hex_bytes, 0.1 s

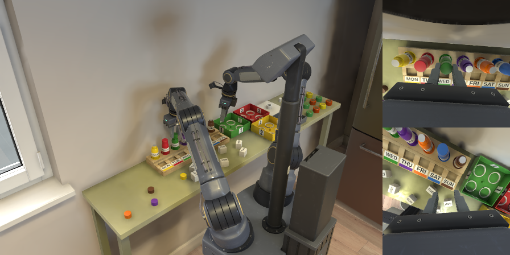R 138 891 1529, -15 99 5, 34 0 94, 37. L -99 938 1454, -10 99 12, 77 0 64, 27. Camera 1053, -1 53 85, 100 2 0

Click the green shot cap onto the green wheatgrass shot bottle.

800800800800800800AA17F9800843800800800FEF
